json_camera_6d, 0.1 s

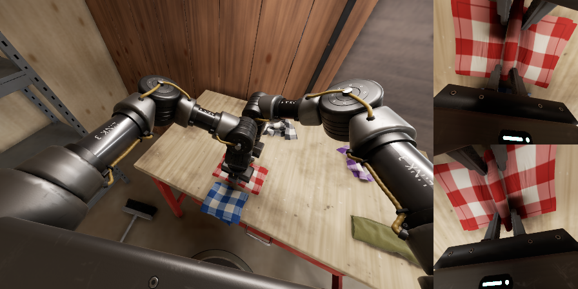R 122 76 729, -7 73 67, -88 -36 30, 23. L 81 140 677, 7 52 85, 87 38 -31, 23. Base. Camera 1446, 0 -64 -77
{"right": {"position": [0.122, 0.076, 0.729], "rotation": [-0.466, 0.575, -0.673, -0.882, -0.360, 0.303], "gripper": 0.023}, "left": {"position": [0.081, 0.140, 0.677], "rotation": [0.483, -0.764, 0.427, 0.873, 0.381, -0.305], "gripper": 0.023}, "base": [0.000, 0.000, 0.000]}

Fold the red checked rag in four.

{"right": {"position": [0.120, 0.075, 0.729], "rotation": [-0.465, 0.575, -0.673, -0.883, -0.360, 0.303], "gripper": 0.019}, "left": {"position": [0.081, 0.138, 0.676], "rotation": [0.483, -0.764, 0.428, 0.873, 0.381, -0.305], "gripper": 0.019}, "base": [0.000, 0.000, 0.000]}
